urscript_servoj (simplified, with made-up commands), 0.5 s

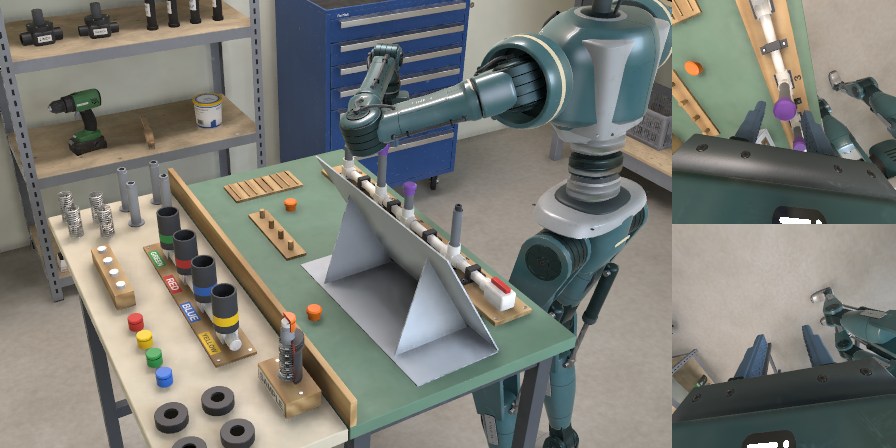R joints 92 97 -112 133 -103 77 -37, 269 -380 151, -1 0 -100, -96 27 1, 50. L joints 61 47 -64 112 73 -100 14, 423 203 186, 1 0 -100, -70 -72 0, 50. Torso joints 489. Base. Camera -743 1464 997, 62 -59 -52, -69 -73 1
right: servoj([1.6054, 1.6997, -1.9461, 2.3176, -1.8042, 1.3369, -0.6509])
right: rq_move(139)
left: servoj([1.0707, 0.8260, -1.1177, 1.9497, 1.2795, -1.7521, 0.2461])
left: rq_move(139)
set_torso([0.489])
set_base([0.000, 0.000, 0.0000])

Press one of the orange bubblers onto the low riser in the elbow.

left: servoj([1.1002, 0.8882, -1.0240, 1.7433, 1.2816, -1.7131, 0.3396])
set_base([0.000, 0.000, 0.0003])
